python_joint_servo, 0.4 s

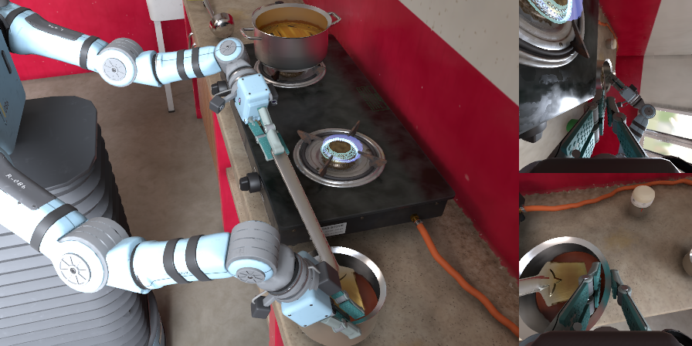R joints 54 37 53 31 -75 -13, 594 -509 85, 60 -9 -79, -16 -99 -1, 15. L joints 66 -22 35 53 -69 22, 564 -187 175, 16 -92 -35, 6 -35 94, 3. Torso joints 231. Camera 380 -860 739, 16 73 -67, 97 -23 -1
right.servo_j([0.941, 0.648, 0.932, 0.549, -1.314, -0.225])
right.gripper.move(0.015)
left.servo_j([1.146, -0.377, 0.610, 0.933, -1.208, 0.385])
left.gripper.move(0.003)
torso.move(0.231)

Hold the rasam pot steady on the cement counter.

right.servo_j([0.941, 0.646, 0.939, 0.538, -1.319, -0.223])
right.gripper.move(0.000)
left.servo_j([1.218, -0.394, 0.444, 0.960, -1.134, 0.321])
left.gripper.move(0.000)
